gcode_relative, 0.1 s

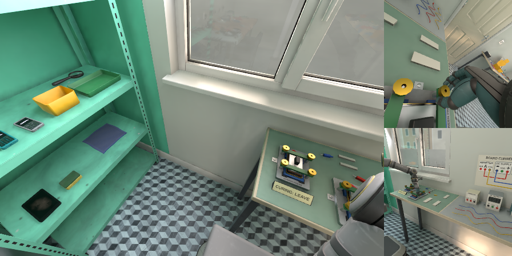R 397 -290 60, 0 1 -100, -57 -82 -1, 28, tips 14 18 105, 18 59 105, 4 58 105. Base. Head 26 45. Camera 12 194 593, 63 31 -71, 44 -90 0

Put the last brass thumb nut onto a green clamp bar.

G91 G1 X0.0 Y0.3 Z0.0 A-0.2 B-0.1 C11.6 S30.1
